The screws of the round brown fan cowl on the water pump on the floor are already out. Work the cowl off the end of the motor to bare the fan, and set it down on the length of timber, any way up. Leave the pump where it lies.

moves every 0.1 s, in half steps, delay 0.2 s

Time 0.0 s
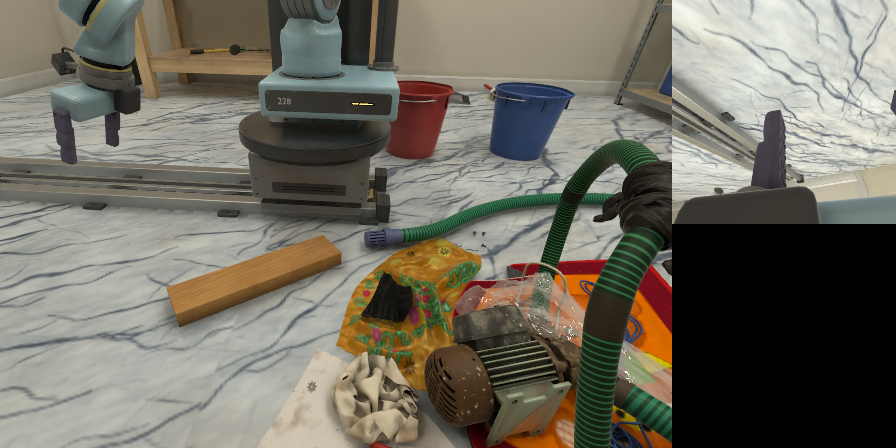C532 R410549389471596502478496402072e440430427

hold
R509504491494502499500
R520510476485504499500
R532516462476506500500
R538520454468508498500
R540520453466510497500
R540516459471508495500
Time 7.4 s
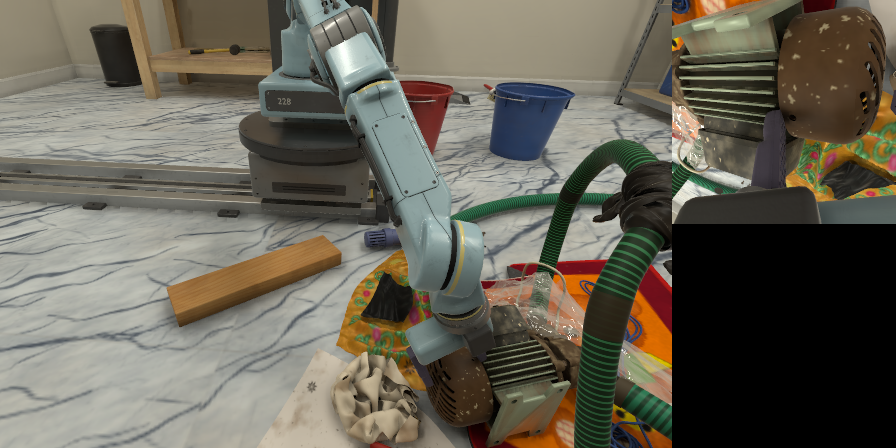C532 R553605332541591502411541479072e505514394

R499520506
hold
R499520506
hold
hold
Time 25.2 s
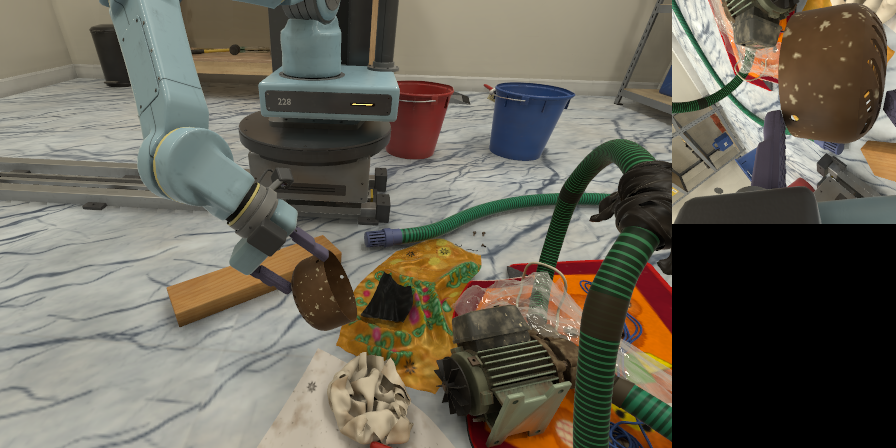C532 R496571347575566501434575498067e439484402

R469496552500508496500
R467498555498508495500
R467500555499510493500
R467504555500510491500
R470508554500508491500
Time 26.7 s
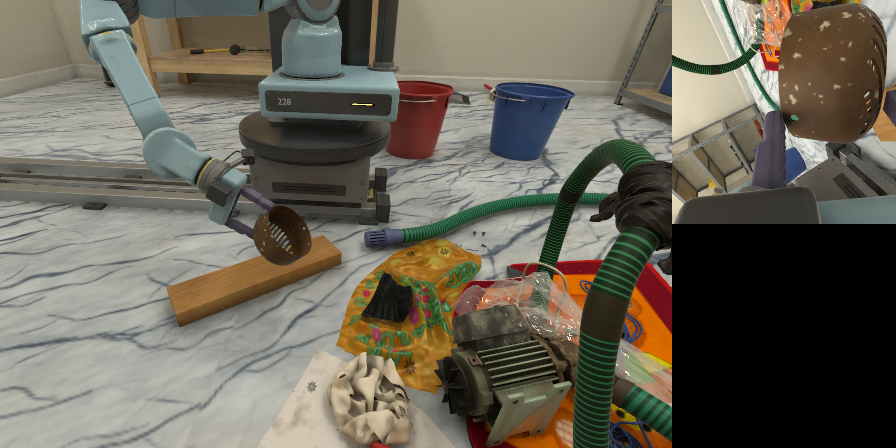C532 R471579392587545480456589510067e396496445

R477528538500502496500e485536546
R482528529e490532535
R485528522e495520520
R490526517e498518514
R491520514e498512508
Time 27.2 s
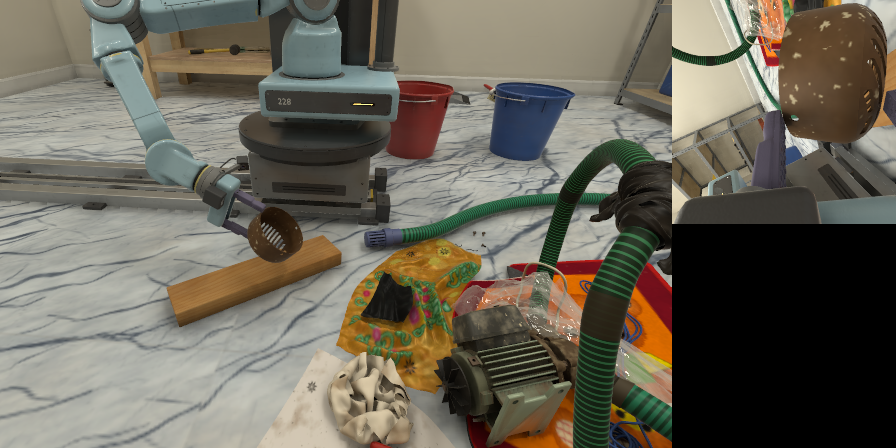C532 R465588403589541478460591510067e390506459

R495516511e499510506
R496510505e500510504
Re499506506
Re500500500
R500500504498502499500
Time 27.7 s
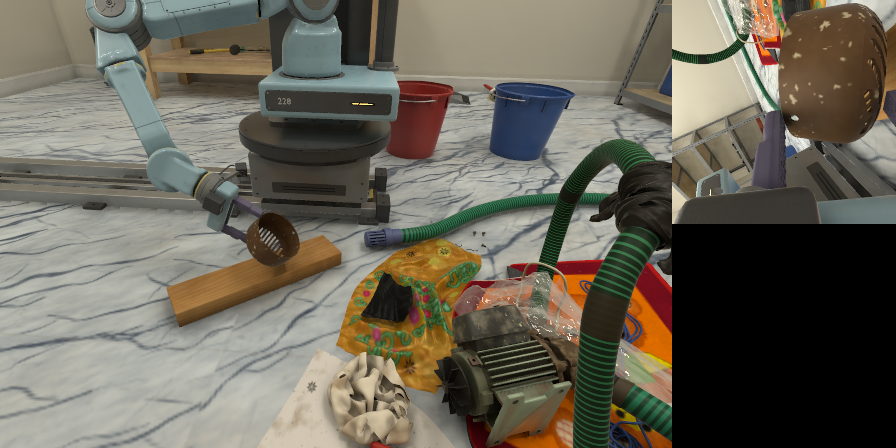C532 R463592405589541478460591510067e390508461

hold
hold
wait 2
R498500499
hold
hold
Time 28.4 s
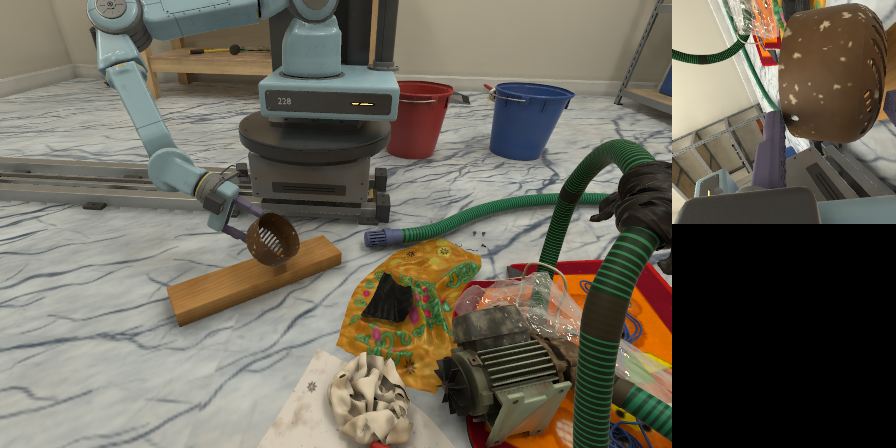C532 R463592405588541477461591510067e390509462

R500500500
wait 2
R500502500
R500506500
R499508502
R498510504
R498510504
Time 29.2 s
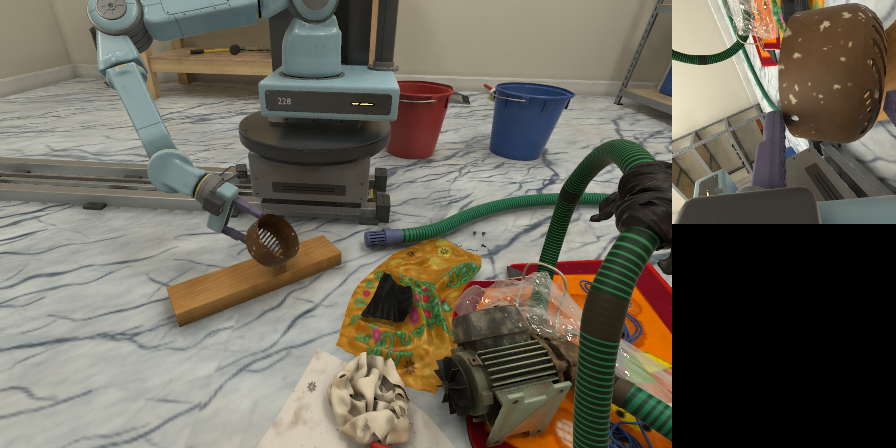C532 R463593405588541477461591510067e390510462

R499510502
R497510501
R497510501
R499510502
R502508501
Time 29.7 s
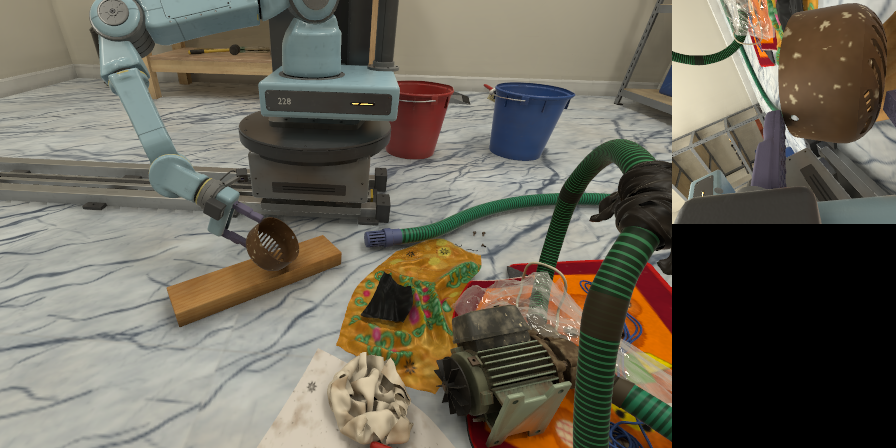C532 R463596406588541477461591510067e391512462

R500506500
R500506500
R500506500
R500504500
hold
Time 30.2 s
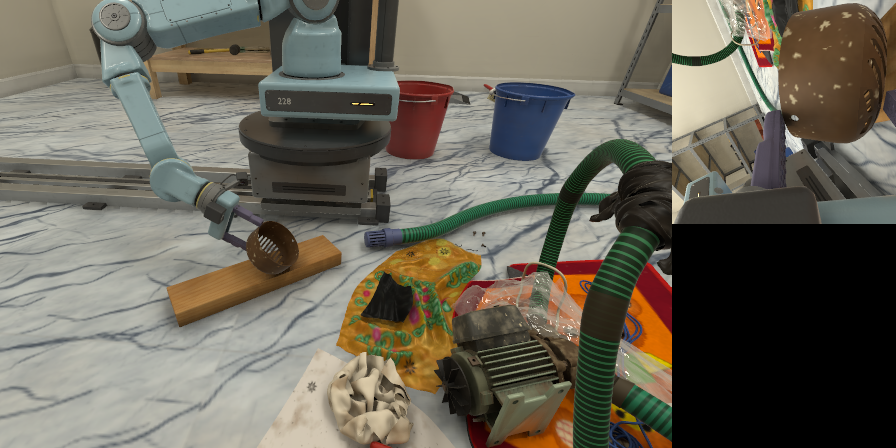C532 R463598406588541477461591510067e391514462

R500502500
R500504500
R500504500
R500500500
hold
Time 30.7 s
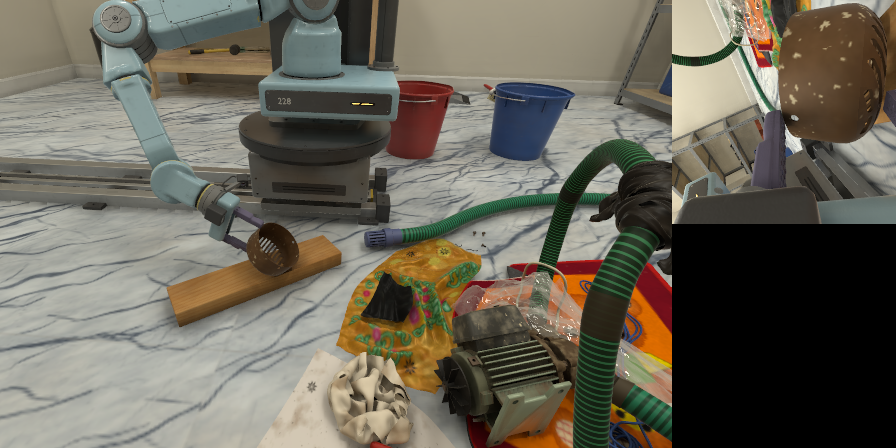C532 R463599406589540477461591510067e391515462

hold
hold
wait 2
R500500500500500500510
hold
hold
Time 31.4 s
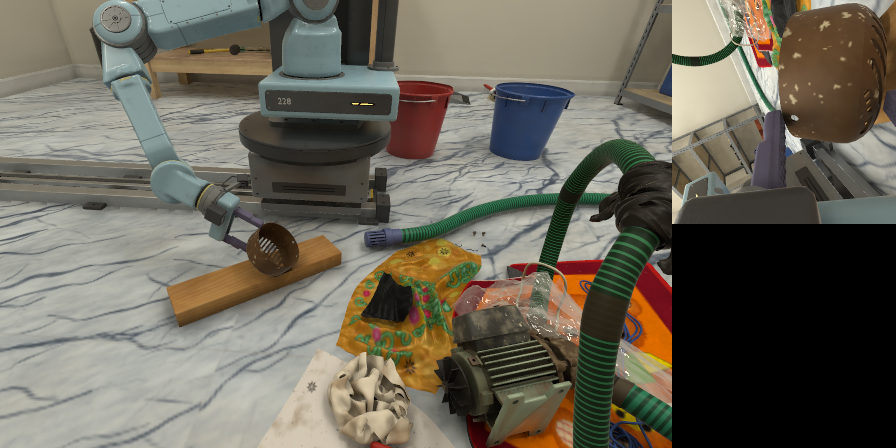C532 R463599406589540477461591510067e391515462

hold
R498502499
R496504500
R493508501
R490512502
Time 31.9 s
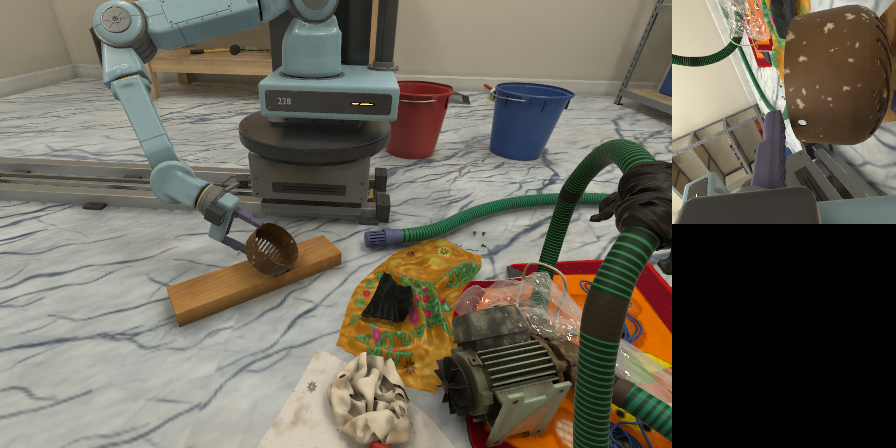C532 R462599406588541477461591510072e391515462

R489516504
R487516505
R485514504
R483512503
R482510505
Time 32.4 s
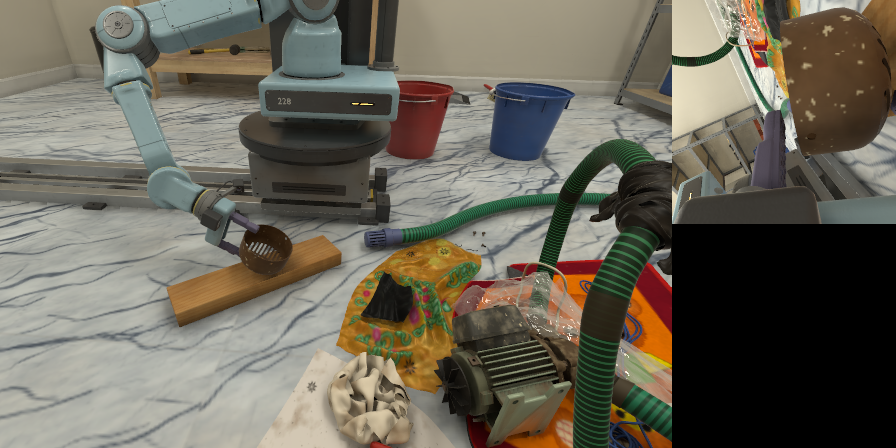C532 R460602407589540477461591510072e391517463

R482506505
R482504505
R484504506
R482502505
R478498505
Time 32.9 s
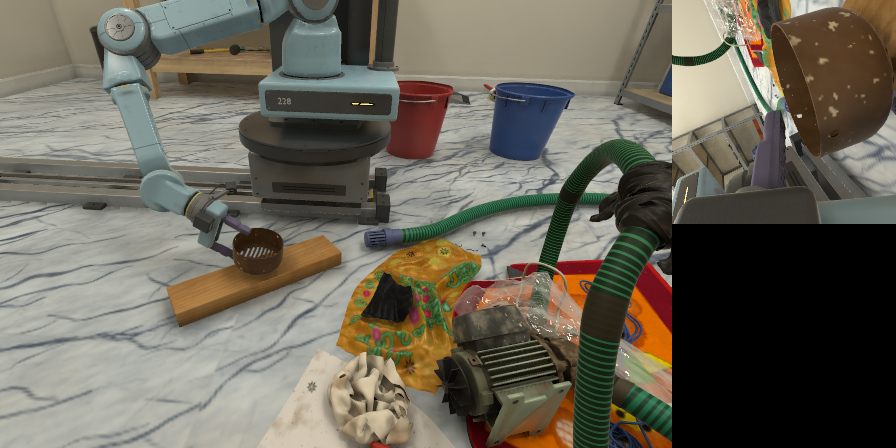C532 R454605408589540477461591510072e391518464

R472492507502500501500
R467484509503500504500
R463474509502500505500
R457462511502500510500
R454450513502500514500
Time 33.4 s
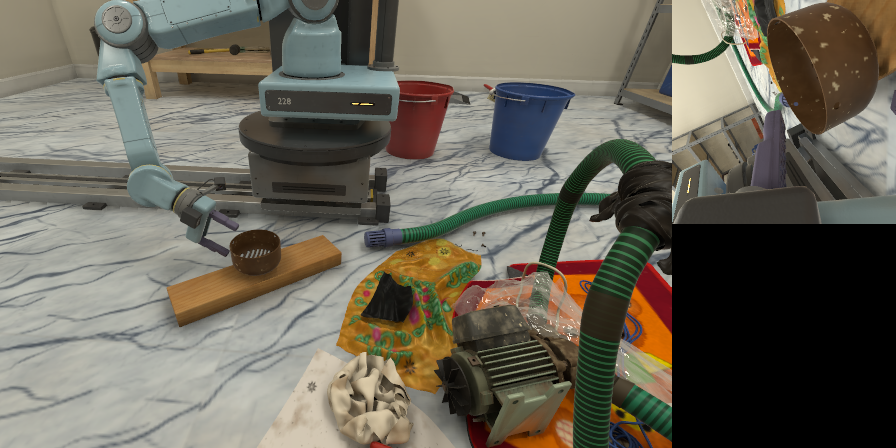C532 R446601410588543477459590511072e389512466

R452438512505500518500
R456434512507500519500
R462432511506498520500
R470440508505498518500
R478454505503500512500
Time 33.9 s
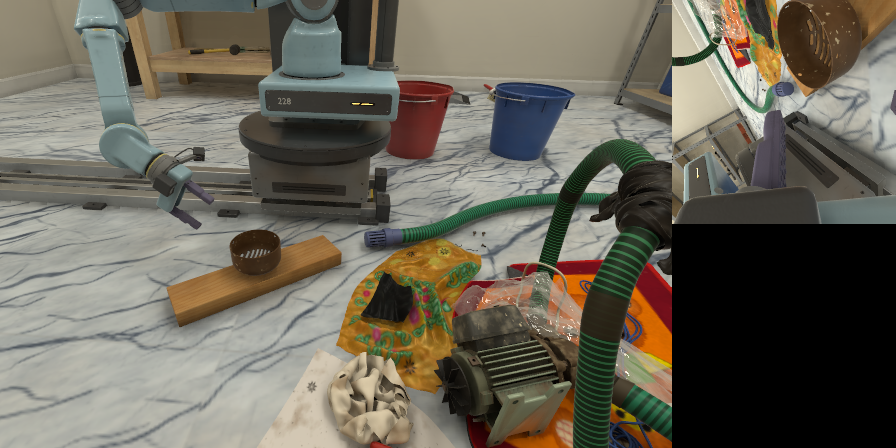C532 R434585414579558480444582515072e387487468

R486472502503500508500
R496488500
hold
R500500500
hold
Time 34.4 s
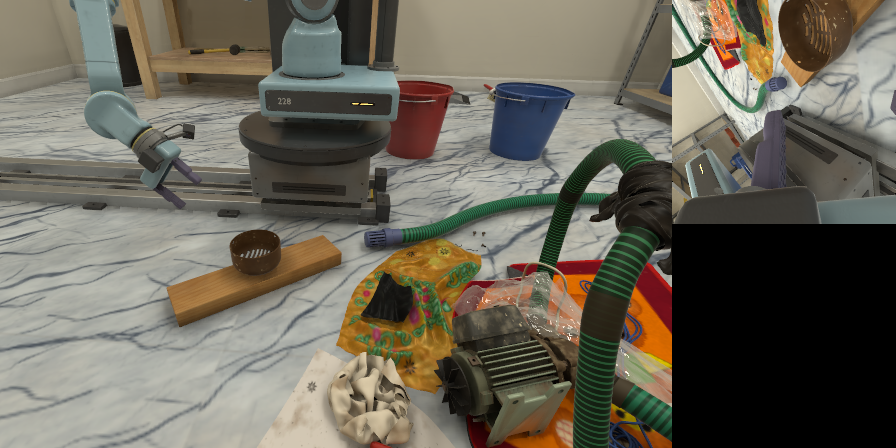C532 R431578414575563481439577516072e389477468

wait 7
R500500500499500502500
hold
hold
hold
hold
hold
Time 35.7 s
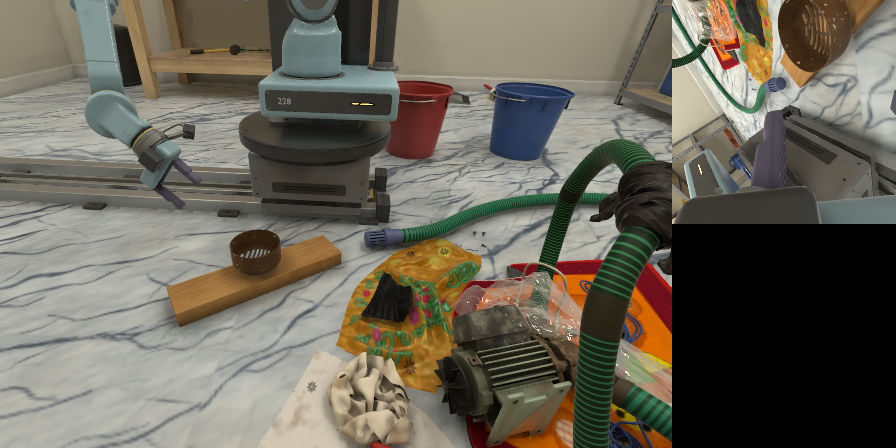C532 R431578414575564481438577516072e389477468

done
